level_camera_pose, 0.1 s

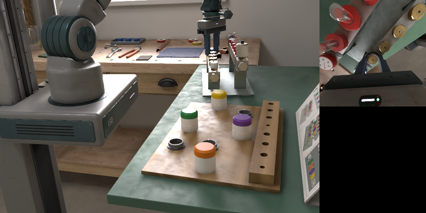R 186 293 1320, 0 100 1, -78 1 -63, 36. Base. Camera 397, -2 36 93, 100 6 0
R547573580500600501422501437036 B500500500

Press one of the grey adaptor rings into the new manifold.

R547573580500600500422499437046
